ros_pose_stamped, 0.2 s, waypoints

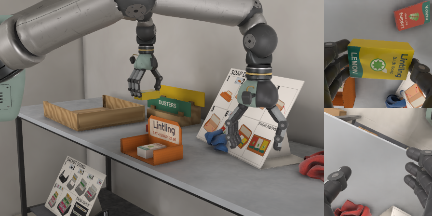R 619 -462 171, -1 0 -100, -71 71 0, 79, tips 0 -49 145, 23 48 147, 0 48 147, -23 47 147. L 620 310 179, 0 0 -100, 96 27 0, 81, tips 0 52 145, 23 -47 147, 0 -47 147, -23 -47 147. Base. Camera 35 -1355 453, 36 91 -19, 93 -36 0
right_pose: {position: {x: 0.6192, y: -0.4618, z: 0.1715}, orientation: {x: 0.383, y: -0.924, z: 0.000, w: 0.003}}
right_gripper: {position: 0.0795}
right_thumb: {thumb_x: 0.0000, thumb_y: -0.0493, thumb_z: 0.1448}
right_index: {index_x: 0.0230, index_y: 0.0479, index_z: 0.1467}
right_middle: {middle_x: 0.0000, middle_y: 0.0479, middle_z: 0.1467}
right_ring: {ring_x: -0.0230, ring_y: 0.0474, ring_z: 0.1467}
left_pose: {position: {x: 0.6202, y: 0.3100, z: 0.1788}, orientation: {x: -0.603, y: -0.798, z: -0.001, w: 0.002}}
left_gripper: {position: 0.0811}
left_thumb: {thumb_x: 0.0000, thumb_y: 0.0521, thumb_z: 0.1449}
left_index: {index_x: 0.0230, index_y: -0.0467, index_z: 0.1467}
left_middle: {middle_x: 0.0000, middle_y: -0.0466, middle_z: 0.1467}
left_ring: {ring_x: -0.0230, ring_y: -0.0466, ring_z: 0.1466}
base: {forward: 0.0000, left: 0.0000, turn_left: 0.000}

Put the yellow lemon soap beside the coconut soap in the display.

right_pose: {position: {x: 0.6196, y: -0.4584, z: 0.1729}, orientation: {x: 0.384, y: -0.924, z: 0.002, w: 0.004}}
right_gripper: {position: 0.0803}
right_thumb: {thumb_x: 0.0000, thumb_y: -0.0494, thumb_z: 0.1447}
right_index: {index_x: 0.0230, index_y: 0.0477, index_z: 0.1467}
right_middle: {middle_x: 0.0000, middle_y: 0.0478, middle_z: 0.1466}
right_ring: {ring_x: -0.0230, ring_y: 0.0479, ring_z: 0.1466}
left_pose: {position: {x: 0.6128, y: 0.2930, z: 0.1784}, orientation: {x: -0.603, y: -0.798, z: 0.000, w: 0.001}}
left_gripper: {position: 0.0658}
left_thumb: {thumb_x: 0.0000, thumb_y: 0.0389, thumb_z: 0.1449}
left_index: {index_x: 0.0230, index_y: -0.0384, index_z: 0.1467}
left_middle: {middle_x: 0.0000, middle_y: -0.0384, middle_z: 0.1466}
left_ring: {ring_x: -0.0230, ring_y: -0.0383, ring_z: 0.1465}
base: {forward: 0.0002, left: 0.0004, turn_left: 0.000}
